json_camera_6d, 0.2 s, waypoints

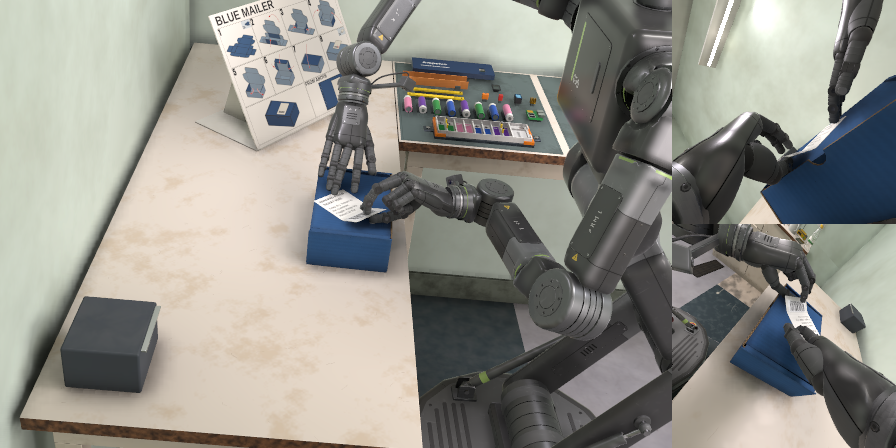R 29 -101 1638, -11 82 56, -9 56 -83, 29, tips 55 104 74, 27 143 96, -10 152 102, -20 145 98, -40 124 84. L 66 -19 1470, -85 52 3, 46 73 50, 10, tips 14 -37 123, 23 -62 126, 6 -62 125, -10 -40 66, -22 -39 59. Base. Camera 1694, 9 -83 -55
{"right": {"position": [0.029, -0.101, 1.638], "rotation": [0.990, 0.140, -0.016, -0.092, 0.557, -0.826], "gripper": 0.029, "thumb": [0.055, 0.104, 0.074], "index": [0.027, 0.143, 0.096], "middle": [-0.010, 0.152, 0.102], "ring": [-0.020, 0.145, 0.098], "little": [-0.040, 0.124, 0.084]}, "left": {"position": [0.066, -0.019, 1.470], "rotation": [-0.243, -0.444, 0.863, 0.465, 0.727, 0.505], "gripper": 0.010, "thumb": [0.014, -0.037, 0.123], "index": [0.023, -0.062, 0.126], "middle": [0.006, -0.062, 0.125], "ring": [-0.010, -0.040, 0.066], "little": [-0.022, -0.039, 0.059]}, "base": [0.000, 0.000, 0.000]}

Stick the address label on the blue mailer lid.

{"right": {"position": [0.052, -0.094, 1.648], "rotation": [0.994, 0.105, -0.006, -0.069, 0.603, -0.795], "gripper": 0.014, "thumb": [0.055, 0.104, 0.074], "index": [0.027, 0.144, 0.097], "middle": [0.006, 0.132, 0.121], "ring": [-0.018, 0.145, 0.097], "little": [-0.040, 0.124, 0.084]}, "left": {"position": [0.064, -0.014, 1.473], "rotation": [-0.242, -0.438, 0.866, 0.471, 0.727, 0.500], "gripper": 0.032, "thumb": [0.018, -0.015, 0.127], "index": [0.023, -0.061, 0.126], "middle": [0.006, -0.062, 0.125], "ring": [-0.010, -0.040, 0.066], "little": [-0.022, -0.039, 0.059]}, "base": [0.000, 0.000, 0.000]}
